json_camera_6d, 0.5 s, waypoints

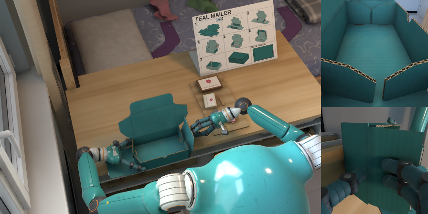R 146 112 1846, -85 50 15, -40 -43 -81, 19, tips 0 -18 145, 12 17 146, -12 18 146. L -90 200 1855, 94 1 34, 22 74 -63, 126, tips 0 79 143, 12 -72 146, -12 -70 147. Base. Camera 2374, -3 -64 -76
{"right": {"position": [0.146, 0.112, 1.846], "rotation": [0.338, 0.755, -0.562, -0.395, -0.428, -0.813], "gripper": 0.019, "thumb": [0.000, -0.018, 0.145], "index": [0.012, 0.017, 0.146], "middle": [-0.012, 0.018, 0.146]}, "left": {"position": [-0.090, 0.200, 1.855], "rotation": [0.260, -0.670, -0.695, 0.222, 0.742, -0.632], "gripper": 0.126, "thumb": [0.000, 0.079, 0.143], "index": [0.012, -0.072, 0.146], "middle": [-0.012, -0.070, 0.147]}, "base": [0.000, 0.000, 0.000]}

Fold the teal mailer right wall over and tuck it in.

{"right": {"position": [0.115, 0.118, 1.851], "rotation": [0.304, 0.720, -0.624, -0.579, -0.380, -0.721], "gripper": 0.019, "thumb": [0.000, -0.019, 0.145], "index": [0.012, 0.017, 0.146], "middle": [-0.012, 0.019, 0.147]}, "left": {"position": [-0.089, 0.202, 1.857], "rotation": [0.260, -0.673, -0.692, 0.232, 0.739, -0.632], "gripper": 0.118, "thumb": [0.000, 0.051, 0.152], "index": [0.012, -0.056, 0.151], "middle": [-0.012, -0.046, 0.152]}, "base": [0.000, 0.000, 0.000]}
